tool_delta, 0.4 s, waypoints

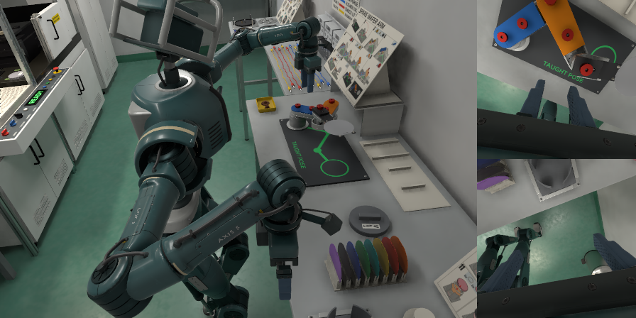R 36 574 417, 0 100 0, -4 0 -100, 110. L 202 578 1183, 1 100 -1, 31 -1 -95, 37. Base. Camera 837, -5 60 80, 100 9 0

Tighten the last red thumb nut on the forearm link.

R500500500 L409492494500499456543 B500500500
